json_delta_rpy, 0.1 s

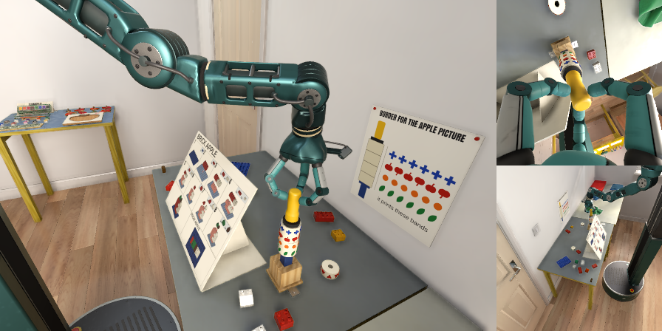R 456 -379 989, -25 -12 -96, -87 -42 28, 30, tips 0 -23 136, 20 11 136, -20 12 136. Base. Camera 102 -653 1304, 56 69 -47, 78 -62 2

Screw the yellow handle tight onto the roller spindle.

{"arm": {"position": {"x": 0.5, "y": -0.2, "z": -0.5}, "rotation": {"roll": -0.1, "pitch": 0.0, "yaw": 12.3}, "grip": 0.21}}
